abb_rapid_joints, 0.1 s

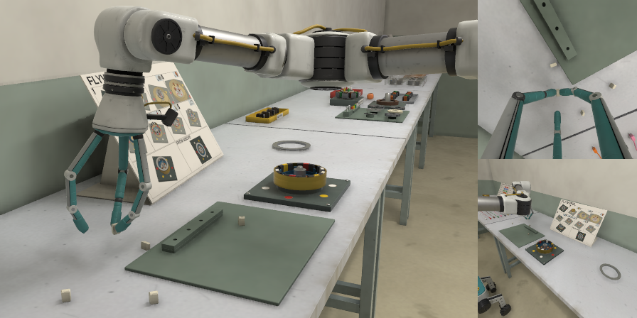R joints 90 19 -78 88 81 -91 -50, 681 22 57, 8 12 -99, -47 88 7, 31, tips 0 -8 201, 9 6 200, -40 23 199. Torso joints 255. Base. Camera 207 598 356, 39 -88 -26, -91 -41 0
MoveAbsJ [90.0,19.2,-78.5,88.1,81.2,-90.9,-50.2], vmax, fine, tool0;
g_MoveTo 31.0;
Set_thumb [0.0,-8.5,200.7];
Set_index [8.8,5.9,199.9];
Set_middle [-40.4,23.5,199.3];
Set_torso [254.6];
Set_base [0.0,0.0,0.0];

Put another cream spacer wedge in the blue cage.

MoveAbsJ [91.4,24.1,-77.4,94.2,83.0,-93.2,-45.9], vmax, fine, tool0;
g_MoveTo 16.2;
Set_thumb [0.0,-5.6,199.9];
Set_index [6.5,2.2,198.8];
Set_middle [-40.5,23.5,199.2];
Set_torso [256.4];
Set_base [0.1,-0.1,0.0];
